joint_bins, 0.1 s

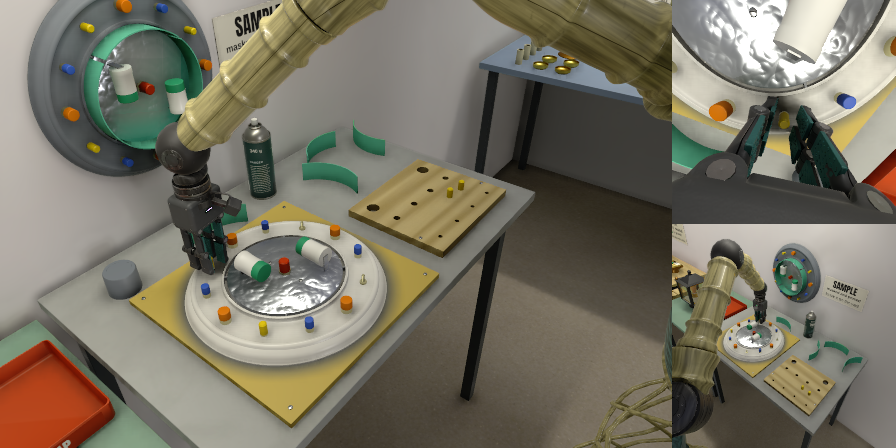R joints 120 -1 -5 74 7 -47 19, 908 -256 51, -1 0 -100, 43 90 0, 28. Torso joints 629. Base. Camera 577 494 691, 9 -80 -59, -100 -9 -3

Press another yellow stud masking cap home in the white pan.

129 128 128 128 128 127 128 63 128 128 128 128
